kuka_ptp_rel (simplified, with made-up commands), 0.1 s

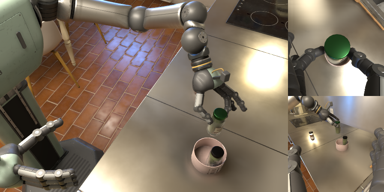R joints 6 38 23 142 -62 1 167, 480 -151 318, 61 79 -7, 79 -61 2, 126, tips 0 -75 145, 23 74 147, 0 74 147, -23 74 147. L joints 64 37 -35 82 -75 -22 166, 747 192 207, 59 -42 -69, -57 -82 1, 37, tips 0 29 144, 23 -79 145, 0 -26 146, -23 -77 145. Torso joints 784. Camera 770 -284 808, -32 56 -77, 87 49 -1

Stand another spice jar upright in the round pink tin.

L: PTP_REL {A1 0.13, A2 -0.55, A3 -0.23, A4 -0.03, A5 0.09, A6 -0.45, A7 0.29}
L: GRIP(22.3)
